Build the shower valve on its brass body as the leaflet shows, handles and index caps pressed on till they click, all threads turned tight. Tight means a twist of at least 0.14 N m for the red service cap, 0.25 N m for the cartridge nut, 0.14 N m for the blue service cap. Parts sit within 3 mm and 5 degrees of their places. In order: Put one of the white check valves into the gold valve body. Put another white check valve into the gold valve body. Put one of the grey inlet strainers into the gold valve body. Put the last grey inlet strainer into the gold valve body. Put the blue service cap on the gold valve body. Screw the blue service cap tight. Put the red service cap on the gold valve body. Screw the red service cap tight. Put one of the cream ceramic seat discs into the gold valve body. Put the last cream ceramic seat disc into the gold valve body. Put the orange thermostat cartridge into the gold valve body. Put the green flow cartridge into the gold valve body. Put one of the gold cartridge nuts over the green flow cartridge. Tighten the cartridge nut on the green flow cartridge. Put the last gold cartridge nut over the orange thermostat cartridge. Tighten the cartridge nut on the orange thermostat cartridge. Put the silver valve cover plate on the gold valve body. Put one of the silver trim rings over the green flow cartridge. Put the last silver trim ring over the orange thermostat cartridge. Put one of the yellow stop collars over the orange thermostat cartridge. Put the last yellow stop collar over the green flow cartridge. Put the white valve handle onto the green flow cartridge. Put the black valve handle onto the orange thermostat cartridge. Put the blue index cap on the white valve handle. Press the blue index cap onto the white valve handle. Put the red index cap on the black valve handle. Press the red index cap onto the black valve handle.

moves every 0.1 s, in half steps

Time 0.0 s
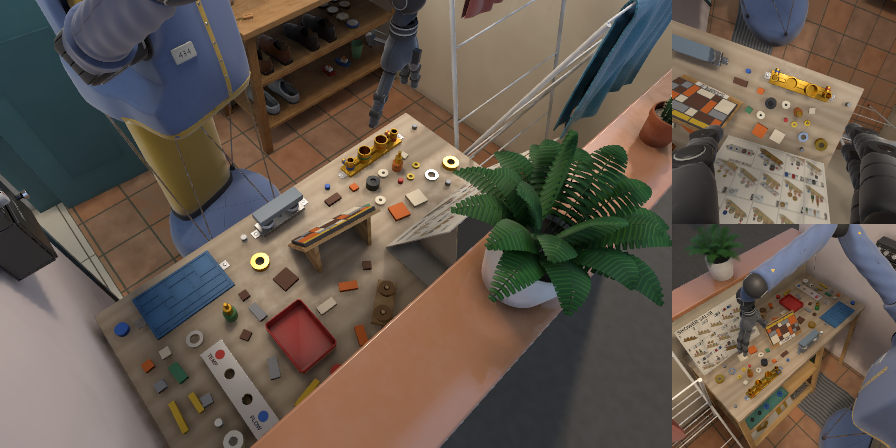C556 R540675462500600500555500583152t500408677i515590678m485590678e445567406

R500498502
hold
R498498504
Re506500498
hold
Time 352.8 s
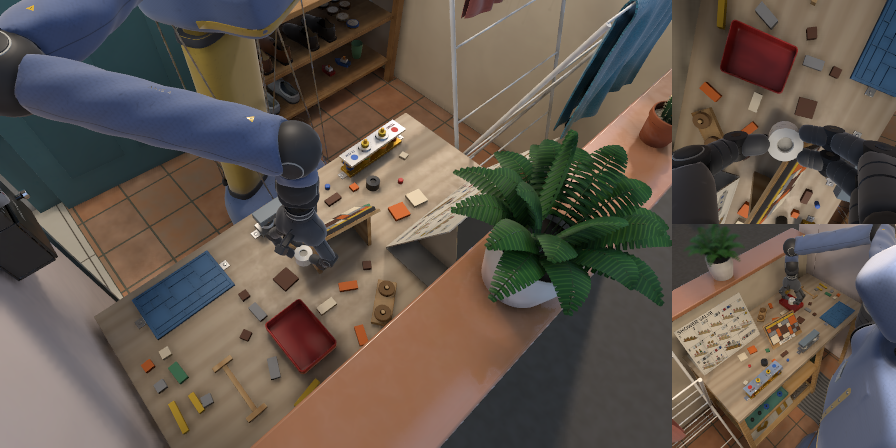C556 R488707370499600500415499553032t500472658i515526660m485526660e385594380

R550478629502508502500
R548480629504510500500
R548478631504510500500
R548478631504508502500
R550478631502508502500
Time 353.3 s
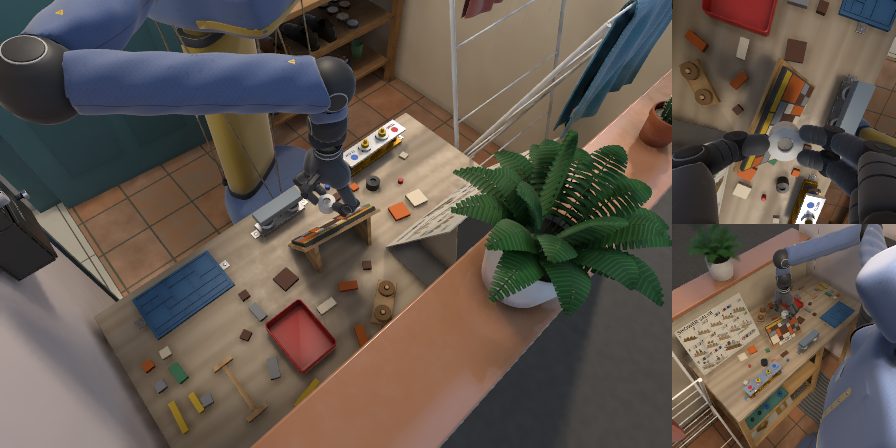C556 R501702403499600500419499559032t500472658i515526660m485526660e401594376

R548480631502508502500
R548480631502508502500
R548480631502508500500
R548478631502508500500
R548478631502508502500
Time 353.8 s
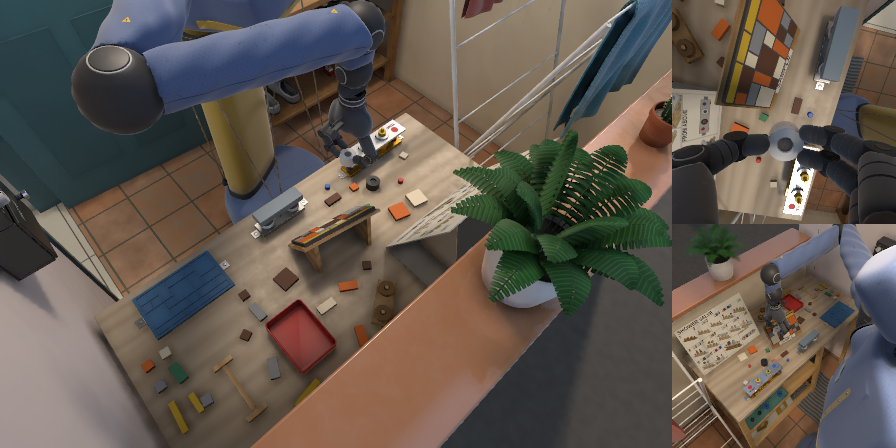C556 R514697436499600500424499565032t500472658i515526660m485526660e431595373

R548480629502508502500
R548482629502508502500
R546494625502508502500
R544518621502508500500
R539546608502508500500
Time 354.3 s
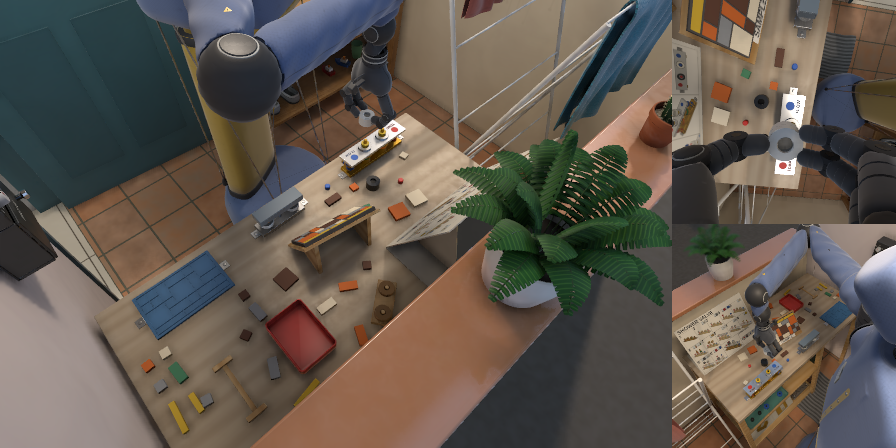C556 R527696469498600501429498571032t500472658i515526660m485526660e472595379

R527572576502508500500
R515584545502506500500e576444531
R503574520502504498500e558404524
R502560506
R498544502
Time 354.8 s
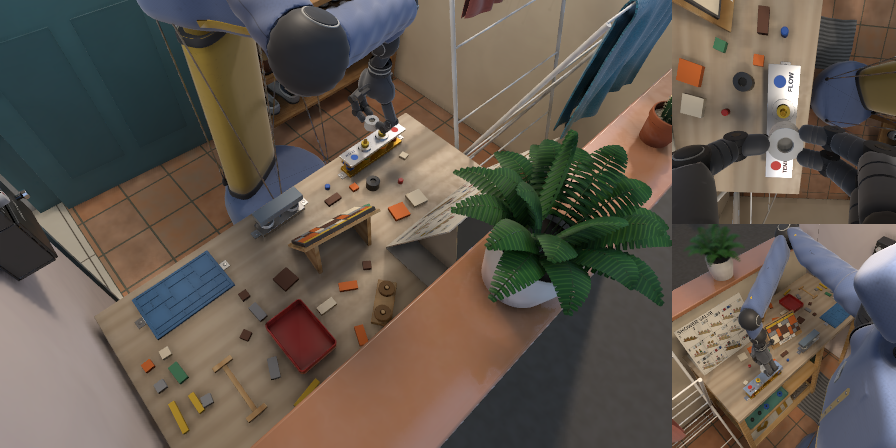C556 R531714481498600501433498574032t500472658i515526660m485526660e493590388

R498520500
R498508498
hold
Rt500515494i500485493m500485494
hold
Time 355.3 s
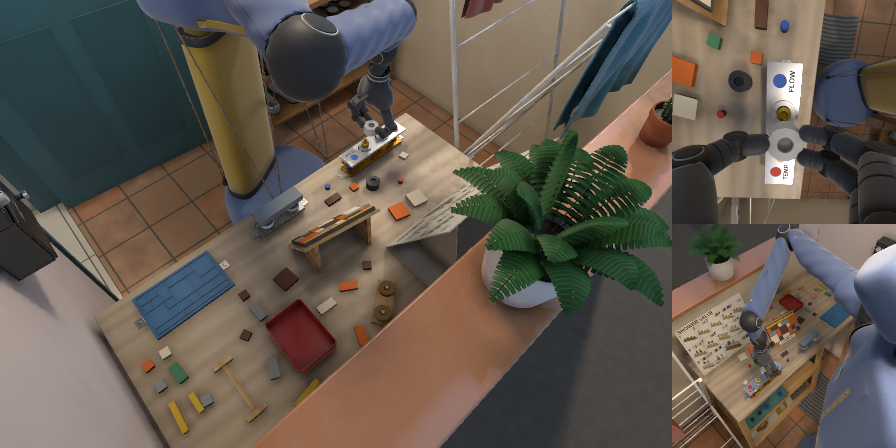C556 R531717480499600502433497574032t500472658i515526660m485526660e492592387

hold
hold
R498498502
R496500500
R494502498
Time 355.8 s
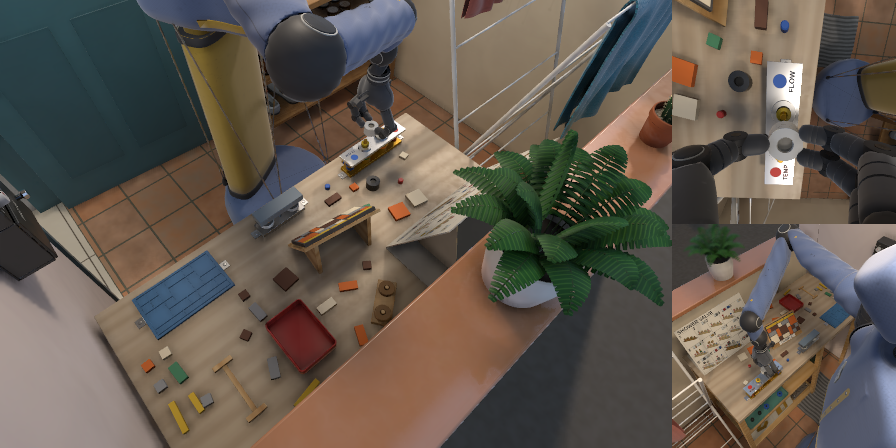C556 R531718480499600502433497574032t500472658i515526660m485526660e492592387

R492502497
R492502495
R494502494
R494502494
R492504495
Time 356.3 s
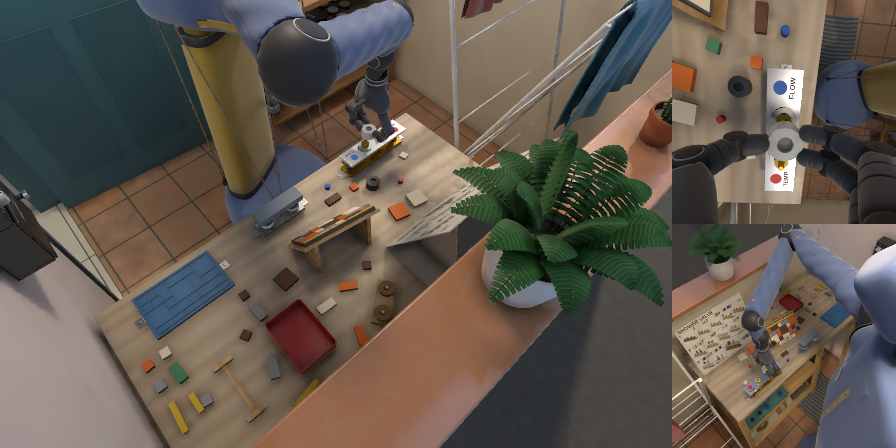C556 R529719478499600502433497574032t500472658i515526660m485526660e489593386

R492504495
R492502495498500500500
R494502496
R496502498
R498502500
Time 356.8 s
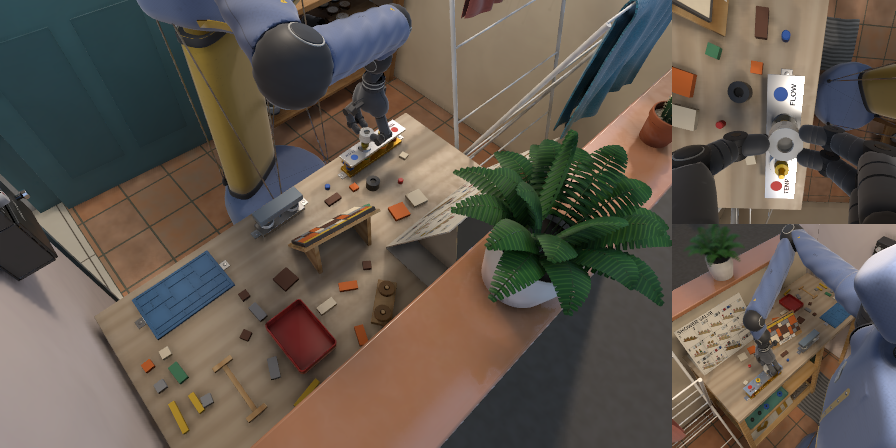C556 R528720476498600502433498574032t500472658i515526660m485526660e487594385

R498504502
R498506504
R498506504
R498508502
R498508502
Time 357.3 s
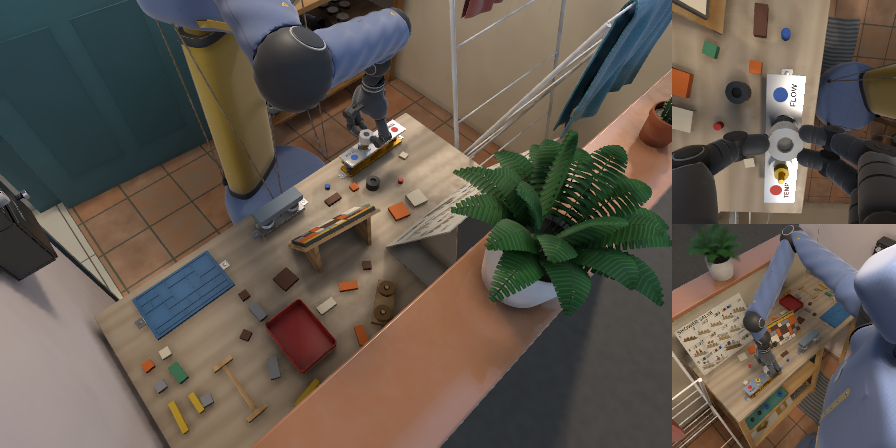C556 R527723476498600502433498574032t500472658i515526660m485526660e487596385

R498506502
hold
R500498502
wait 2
R498500502
R498506502
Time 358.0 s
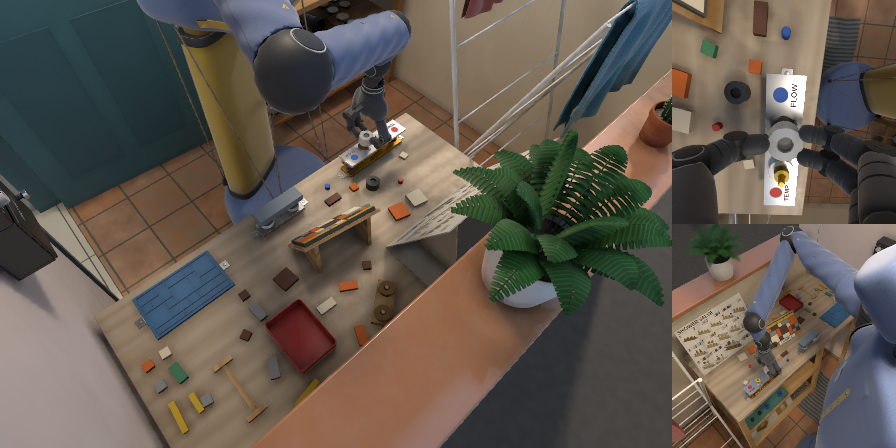C556 R527724476498600502433498574032t500472658i515526660m485526660e487597385

R500508502
R500508502
R500512502
R500516502
R498520502t500516493
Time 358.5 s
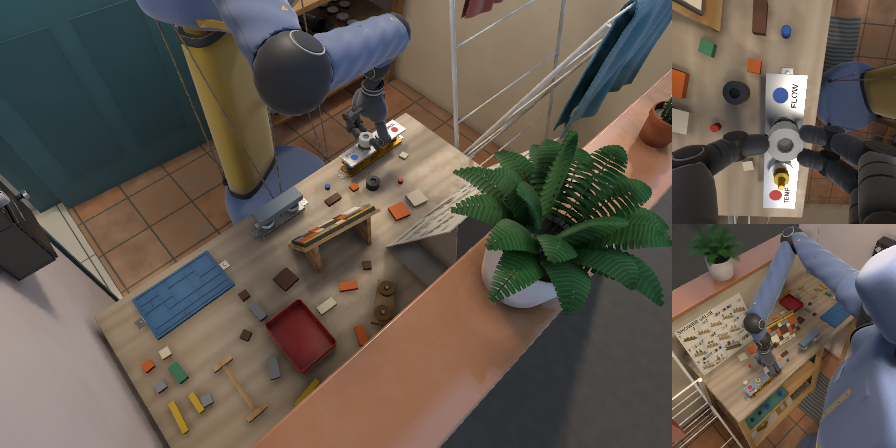C556 R527725476499600502433498574032t500472657i515526660m485526660e487598385

R500522502
R500498502
hold
hold
hold
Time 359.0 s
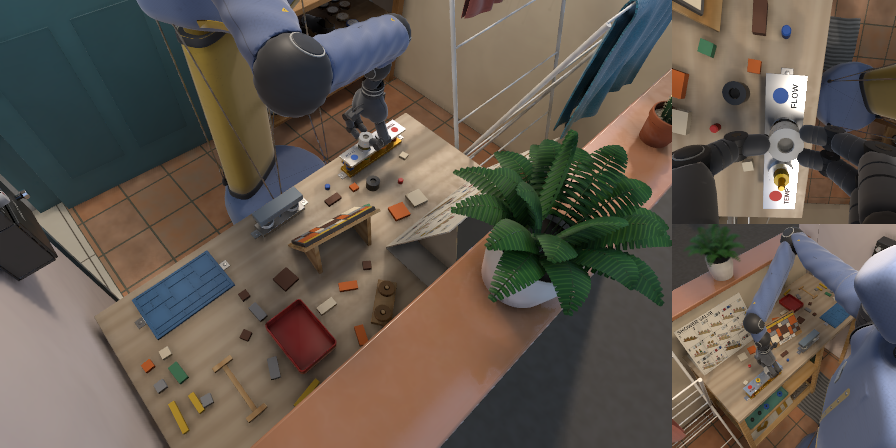C556 R527725476498600502433497574031t500473657i515527660m485526660e487598385

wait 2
R500498504t500514494i500486495m500486495
Rt500506498i500494498m500494498
Rt500499500i500501500m500501500
Rt500498500i500502500m500502500
Rt500497500i500503500m500503500
R500496502t500496500i500504500m500504500
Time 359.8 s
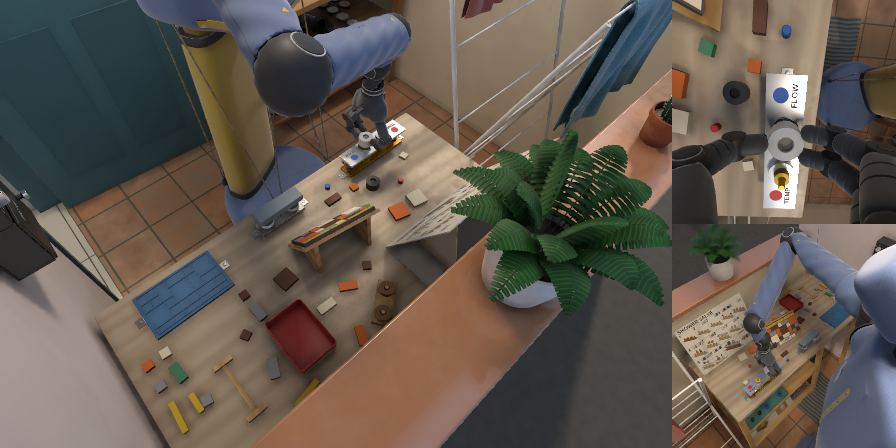C556 R527725476498600502433498574036t500470658i515528660m485528660e487598385

R500480498t500494501i500506500m500506500
R501464492500504500500t500497501i500504500m500503500
R506458470500524500500t500497501i500503500m500503500
R511460447500548500500t500499500
R514470433500568500500e426478475
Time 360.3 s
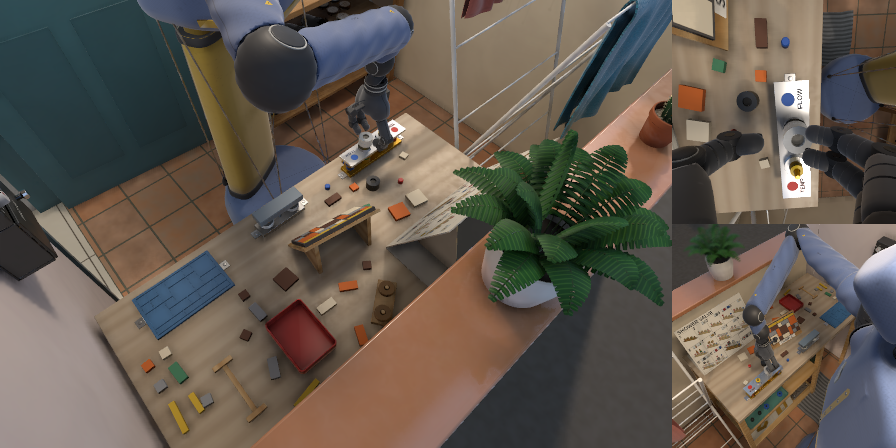C556 R529718470499600502447498585046t500465659i515534660m485534660e479593381

R516486431498578500500e434486476
R514512437498582500500e445506483
R513534445498584500500e455520487
R508554461498582500500e469536492
R504564476498580500500e482540495
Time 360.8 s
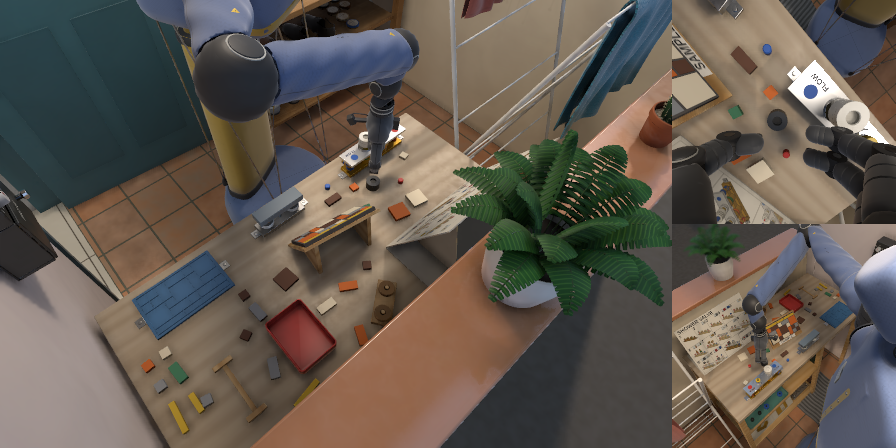C556 R533723454500600502519498598047t500465658i515534660m485534660e467595378

R501566488498572500500e492540499
R500560496498556498500e496536500
R498550500498532498500
R498540502
R498526502
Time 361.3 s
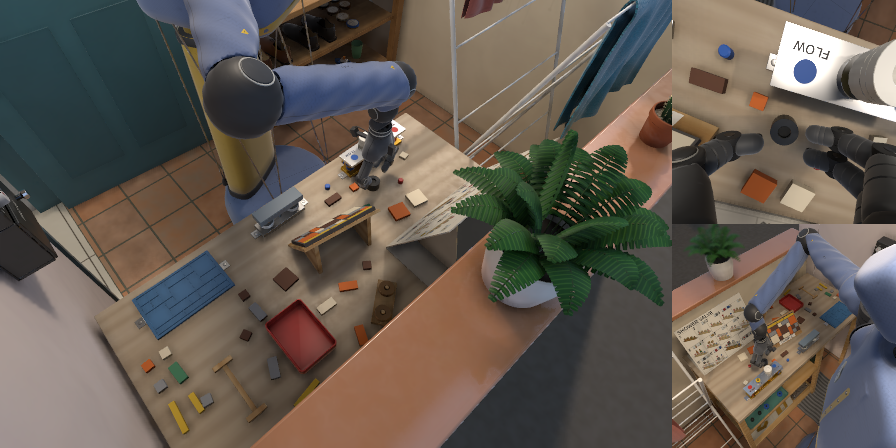C556 R533738452500600501557499582047t500465658i515534660m485534660e468604378

R498516502
R498508502
hold
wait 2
R500498502
hold
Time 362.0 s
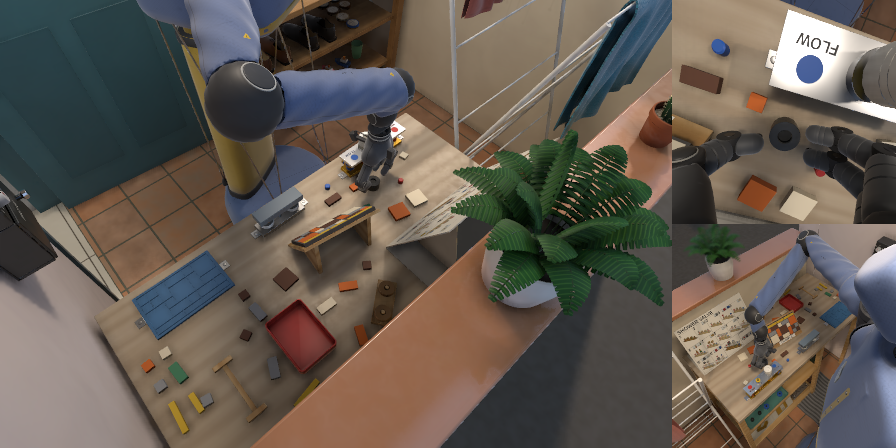C556 R533741451501600501557498582047t500465658i515534660m485534660e468605379

hold
hold
R498504504
R500510504500502500500
R500516502
R500518502t500503500i500496500m500496500
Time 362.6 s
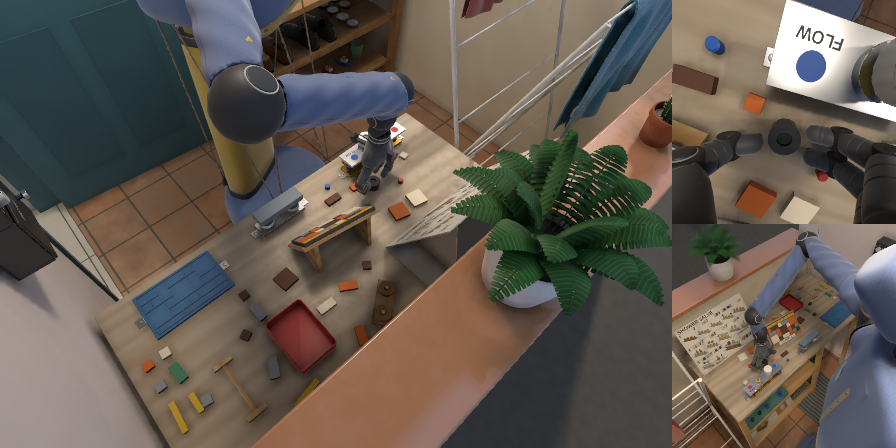C556 R533744452501600501558499582047t500465658i515534660m485534660e469607379

R500516502t500511500i500488500m500488500
R500512502500500498500t500510500i500488500m500488500
R498506502t500505500i500495500m500495500
R498504502t500500499i500497499m500499499
Rt500507496i500492496m500494496
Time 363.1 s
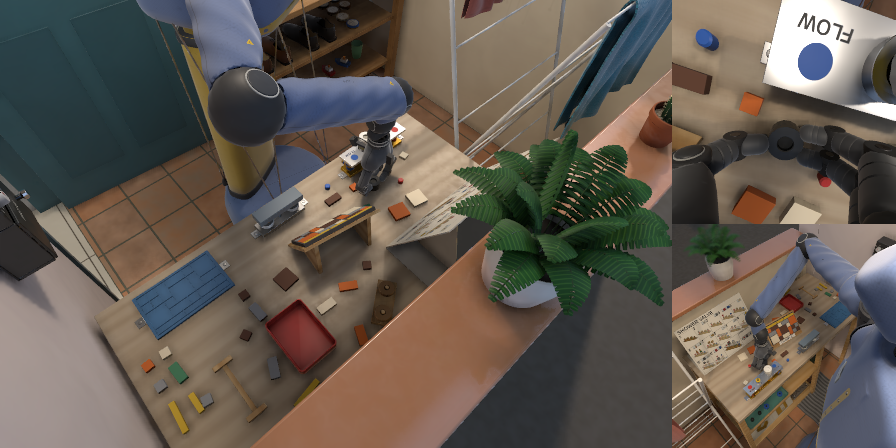C556 R534746452501600502558498582033t500471658i515527660m485526660e469609379

Rt500513493i500487494m500488494
R496502502t500515493i500486494m500487495
Rt500515494i500485494
Rm500486495
hold
R498498502
R498484502
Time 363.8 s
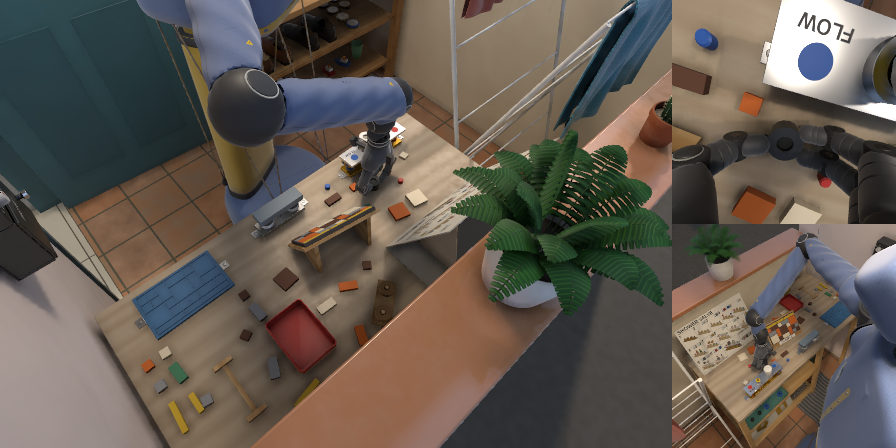C556 R534747452502600502558498582031t500472658i515526660m485525660e468609379

R498464502500498500500e494478496
R498434504500486500500e490460493
R498408504500472500500
R501398508500456500500
R503400516500440502500
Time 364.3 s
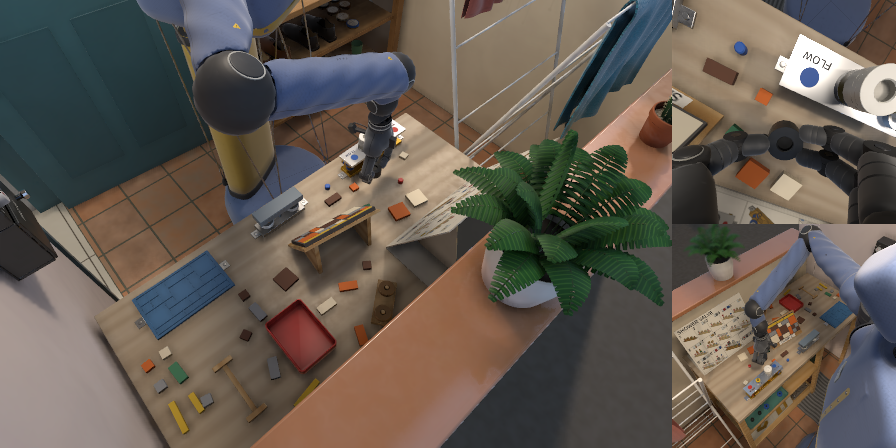C556 R533729452502600502541497591031t500472658i515526660m485525660e465599377

R510414537500432502500e526456506
R518428563500432502500e557460514
R523456583500432502500e586474527
R526480595500432502500e598492534
R528488598500432500500e603496542
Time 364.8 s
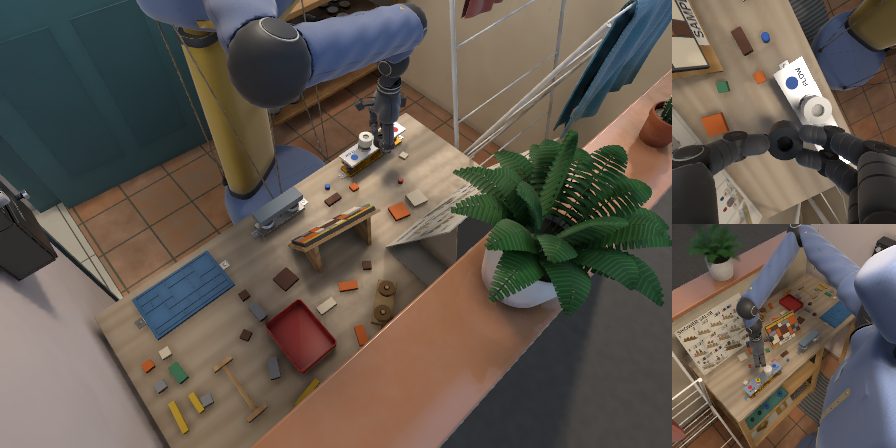C556 R538714468500600502480498598031t500472658i515526660m485525660e482590383

R524494597500434500500e603500548
R522498591500440500500e593504546
R519502579502448500500e575506541
R514508561502466500500
R509512542500482500500
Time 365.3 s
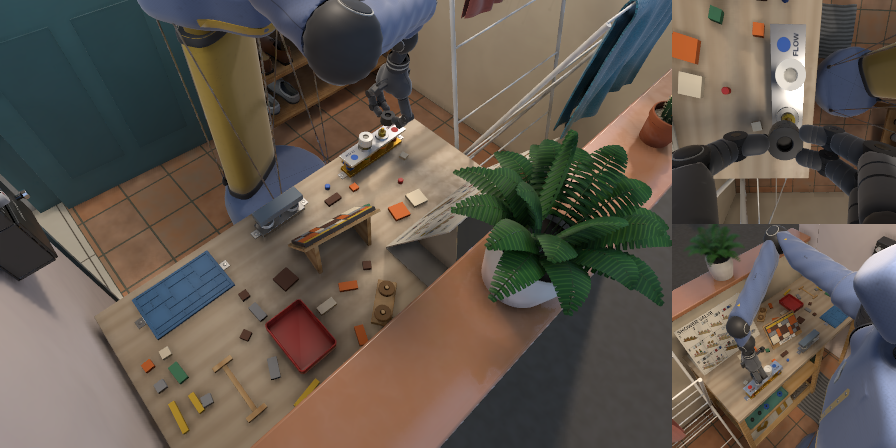C556 R544715490499600502436498576031t500472658i515526660m485525660e506591395

R505512522500494500500
R501512510
R500506504
hold
R500498504
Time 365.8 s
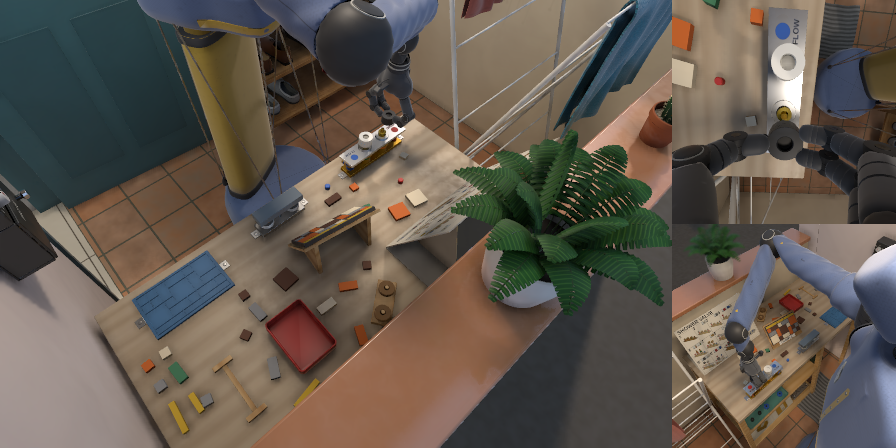C556 R545718492498600502433497575031t500472658i515526660m485525660e510593397

hold
R498498502
hold
hold
hold
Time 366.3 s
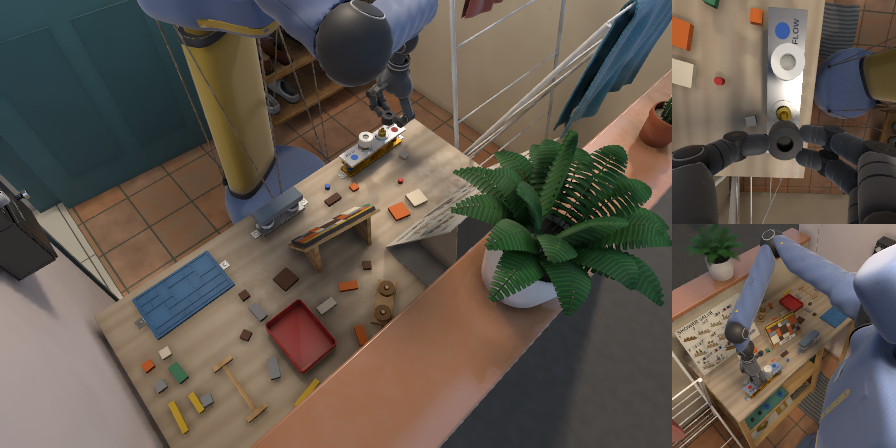C556 R545718493498600502434497575031t500472658i515526660m485525660e510593397

R498498502
R494500498
R492502495500498500500
R492502495
R492502495
R490502495
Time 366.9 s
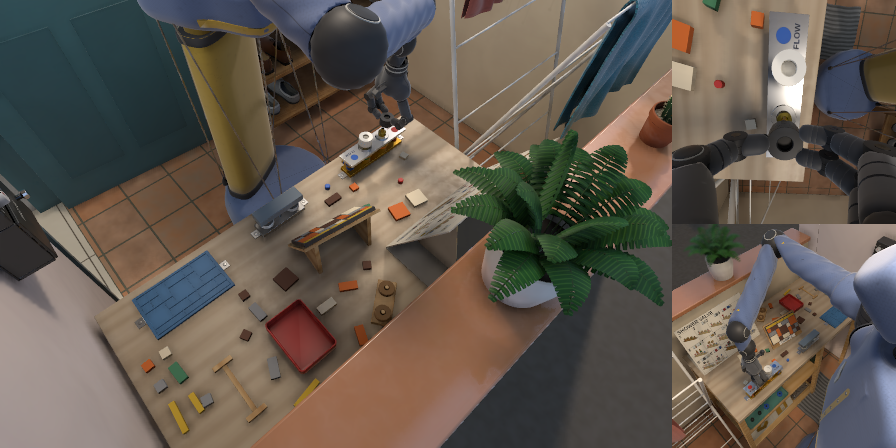C556 R543719491498600502433497574031t500472658i515526660m485525660e508594396

R490502495
R492502495
R492502495
R492502495
R494502498
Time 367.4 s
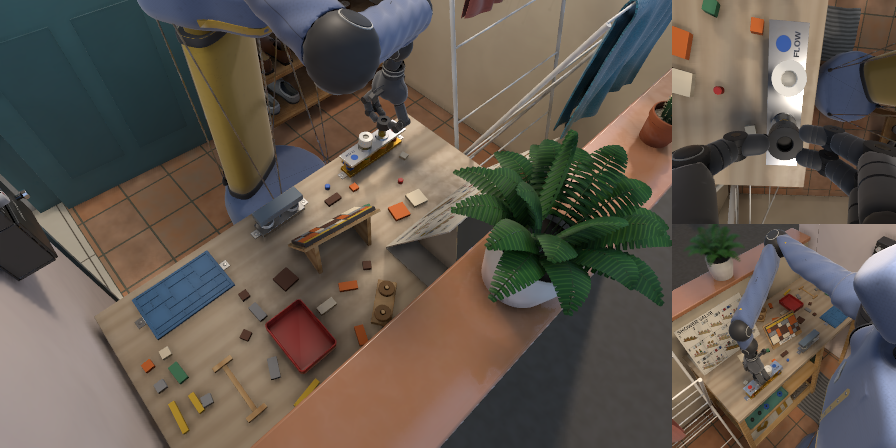C556 R541720489498600502433497574031t500472658i515526660m485525660e505595394

R498502500
R500502502
R500504502
R500506504
R498508502
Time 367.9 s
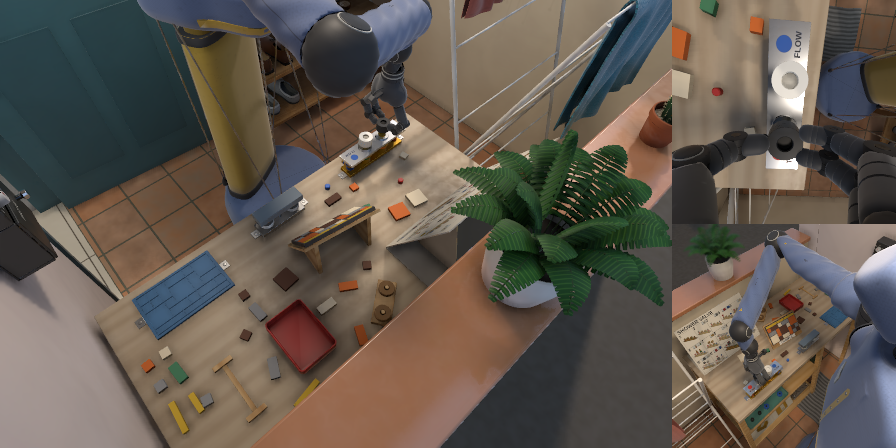C556 R541722488498600502433497574031t500472658i515526660m485525660e505596394

R498508502
R498506502
hold
hold
hold
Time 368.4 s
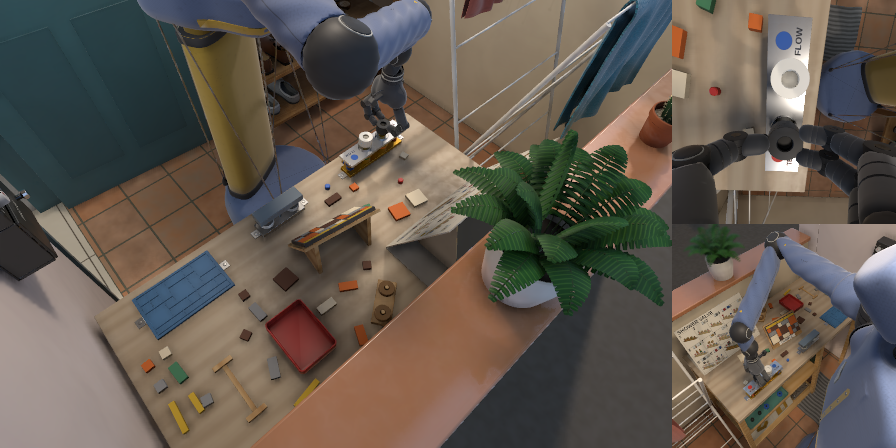C556 R541723489498600502433497574031t500472658i515526660m485525660e505597394

R498500502
R498504502
R498508500
R498510500
R498510500
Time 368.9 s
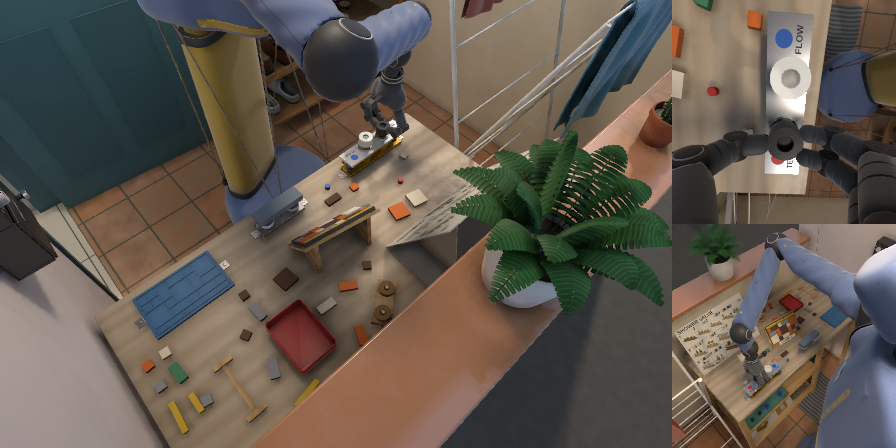C556 R541725489498600502433497574031t500472658i515526660m485525660e505599394

R498512500e500502502
R498516500e500506502
R498520500
R498524500
R500498502
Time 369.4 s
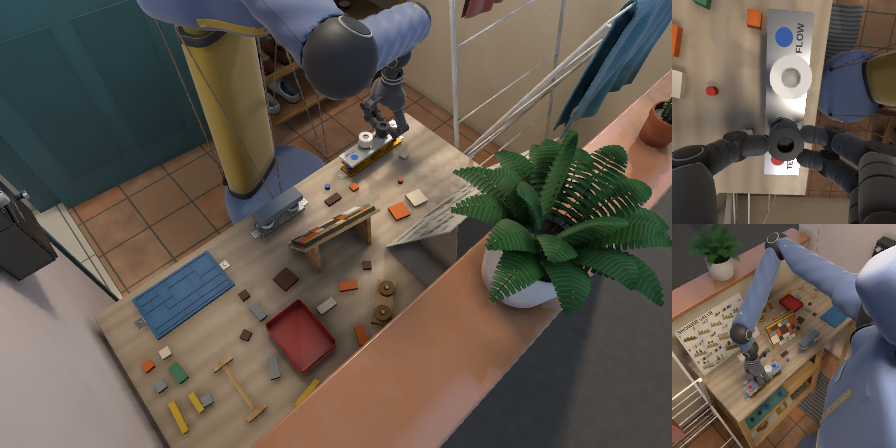C556 R541725489498600503433497574031t500472657i515527659m485526659e505598394

R498496500
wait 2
R498500502
hold
Rt500512495i500487495m500488495
R498498500t500505498i500495498m500495498
Rt500499500i500501500m500501500
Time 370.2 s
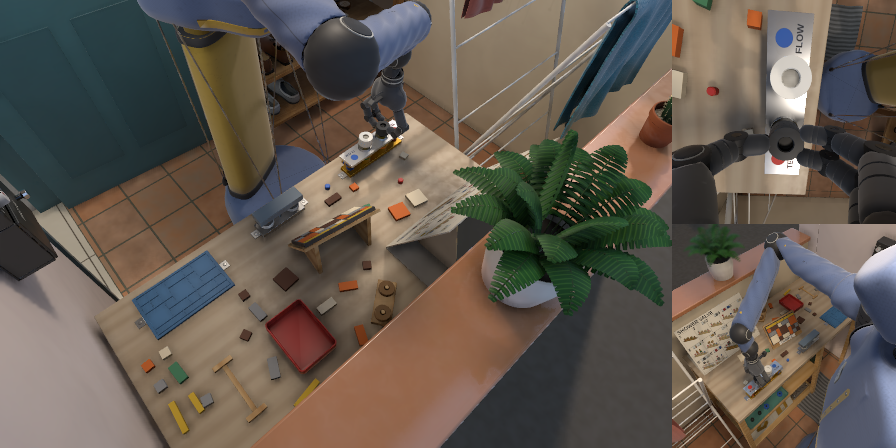C556 R541725489498600502433497574032t500473657i515527660m485526660e505598394

Rt500498500i500502500m500502500
Rt500496500i500503500m500503500
Rt500496500i500504500m500504500
R498496502t500494501i500505500m500507500
R496482502t500496501
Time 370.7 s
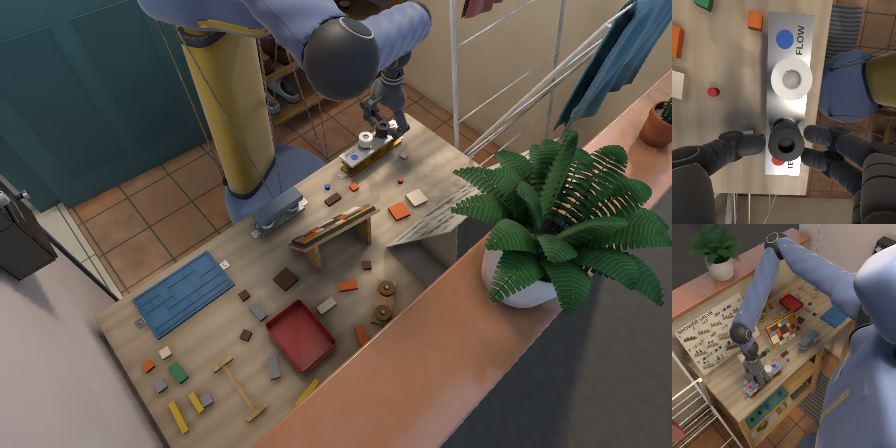C556 R541725488498600502433497574044t500466658i515533661m485532661e505598394

R492464497500498500500t500506501i500496500m500496500
R471456478500492500500t500509500i500488499m500488499
R447458455500482500500t500507500e423468455
R428476438500470500500t500503500i500495500m500495500e400476446
R424494433500460502500i500497500m500497500
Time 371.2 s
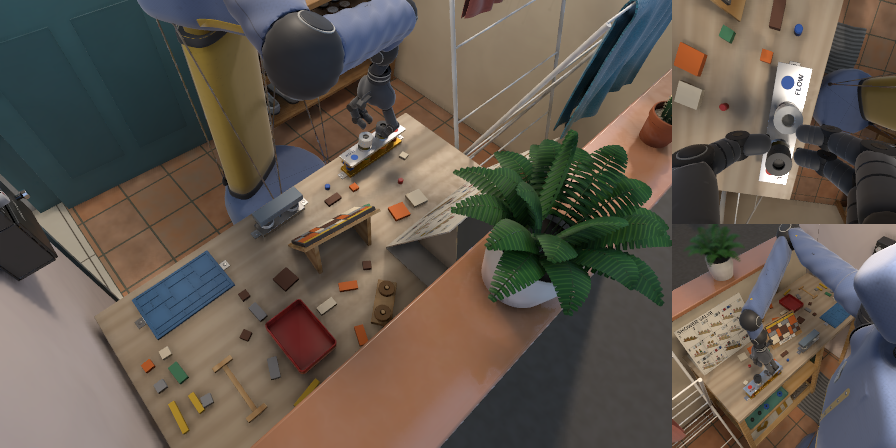C556 R529717477499600502421498562027t500474659i515523660m485523660e491591386

R422510433500456502500t500501500
R424516433500456502500t500503500
R424524435500456502500t500501500i500499500m500499500
R426530437500456502500t500505497i500495498m500495498e384510469
R432542440500456502500t500501499i500499500m500499500
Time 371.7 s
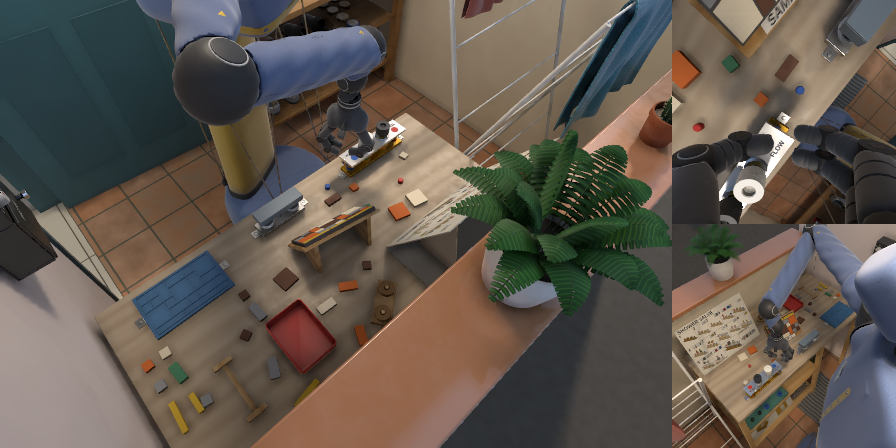C556 R509723459496600502403496525019t500478657i515519659m485519659e461594376

R438554446500456502500t500505498i500496499m500496499
R449566457500460502500t500499502i500502501m500502501
R466566472498468500500
R483558487498480500500
R492546497
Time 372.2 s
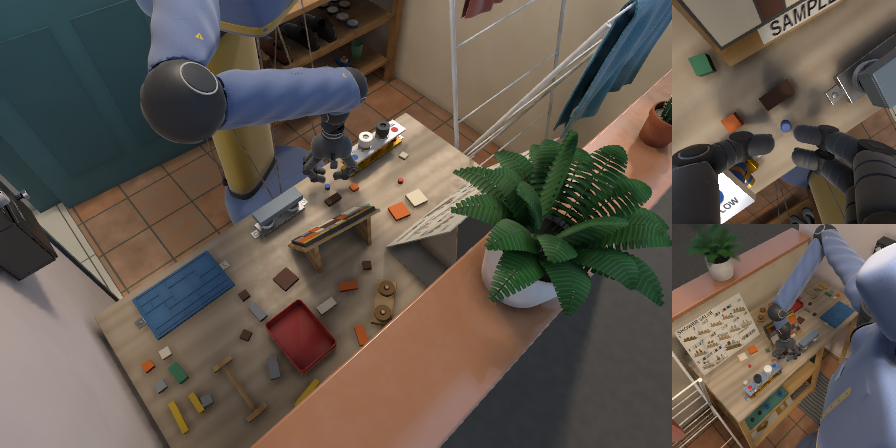C556 R500740450495600500400495497021t500477659i515520660m485520660e448601374

R498528502e498510498
R498518502
R500506502
R498502502
hold
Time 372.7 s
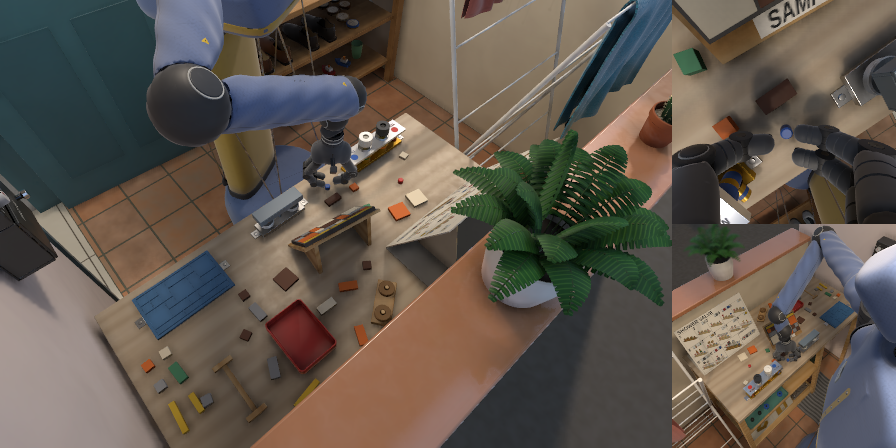C556 R500744450495600500400495498021t500477659i515520660m485521660e449603374

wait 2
R498498502
R494502504
R494506506500502500500
R496508504
R498508502
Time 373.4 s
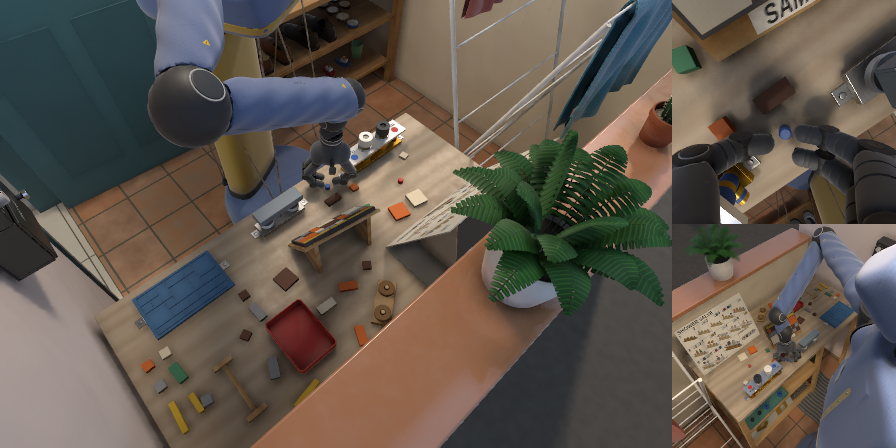C556 R499746450495600500400495498021t500477659i515520660m485521660e449604374

R498508502
R498508504
R498508504
R498510502
R500510502
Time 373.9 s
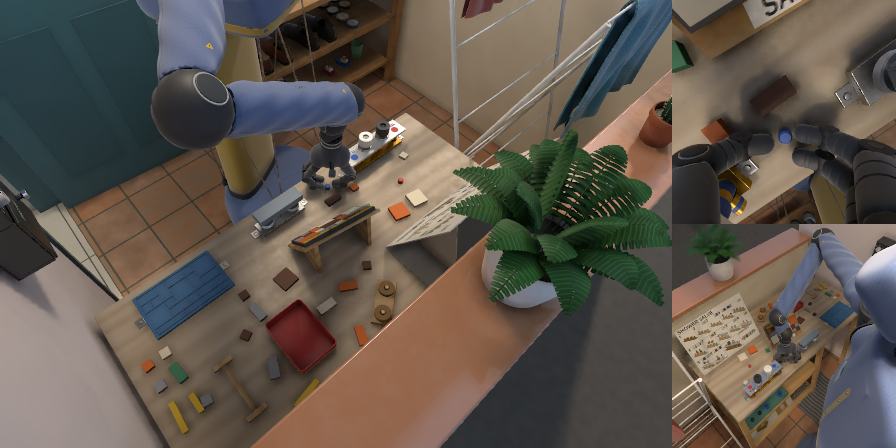C556 R499749451495600500400495498021t500477659i515520660m485521660e450606375

R500508502
R500508502
R498496502
hold
hold
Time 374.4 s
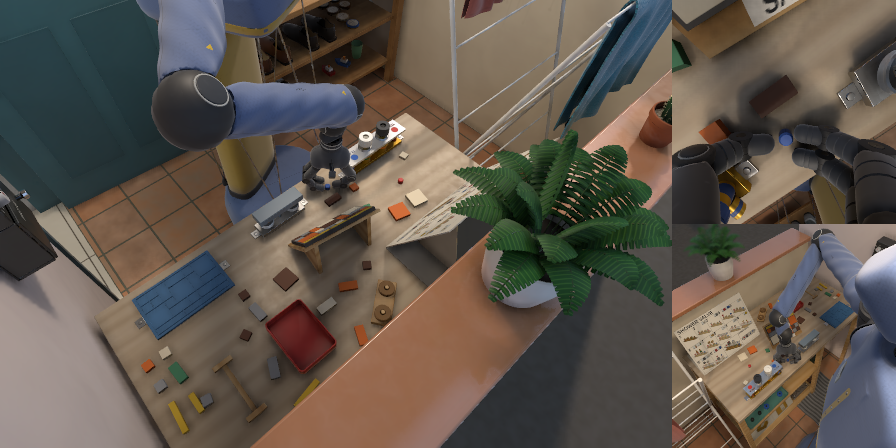C556 R499749451495600500400495498021t500477659i515520660m485521660e449606375

hold
hold
hold
R500494502t500506500i500495500m500495500
R500492500
Rm500495500
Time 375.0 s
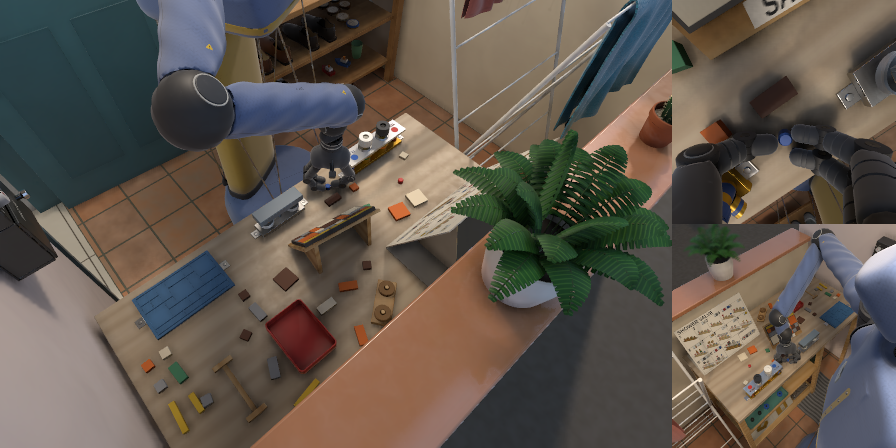C556 R499749450495600500400495498012t500482659i515517660m485517660e449606375

R498496502t500504500i500495500m500495500
Rt500498500i500500501m500495500
Rm500495500
Ri500501499m500495500
Rm500495500
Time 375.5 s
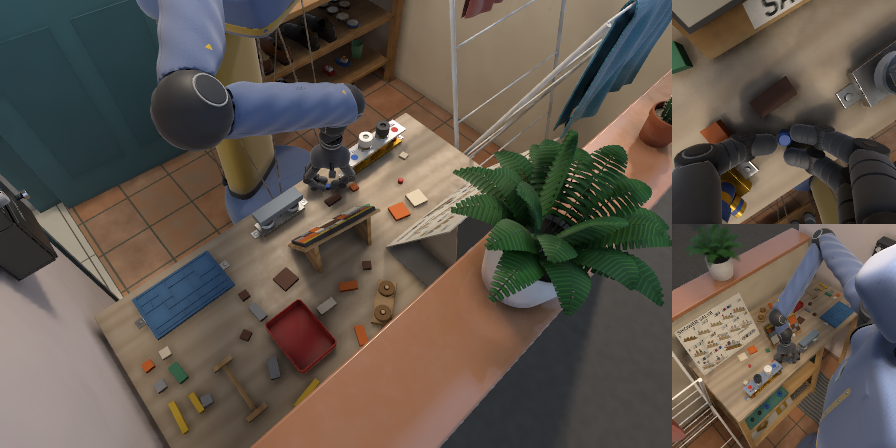C556 R499749450495600500400495498010t500481659i515516660m485510660e449606375

Rt500502499i500498499m500500499
Rt500504498i500496499m500500499
Rt500506500i500495500m500498500
Rt500501500i500501500m500500501
Rt500501500i500499499m500499500
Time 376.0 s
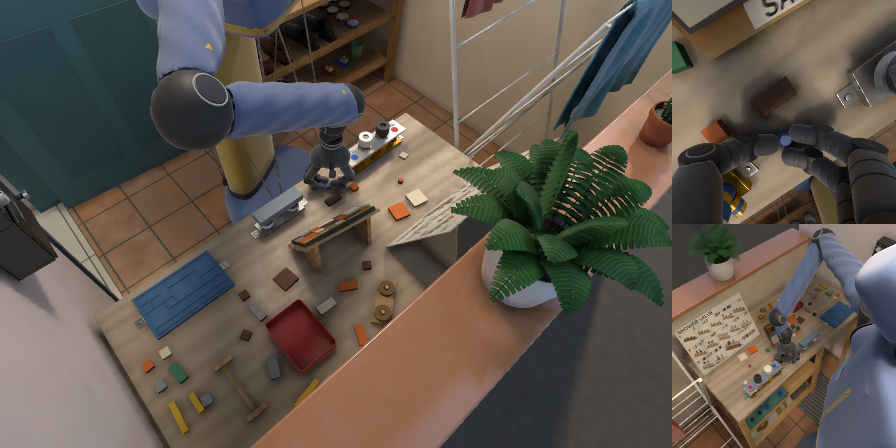C556 R499749450495600500400495498006t500483659i515515660m485508660e449606375

Rt500502498i500497498m500499499
Rt500504498i500496498m500498498
hold
R500494502t500504498i500495498m500497499
R500480502m500498500
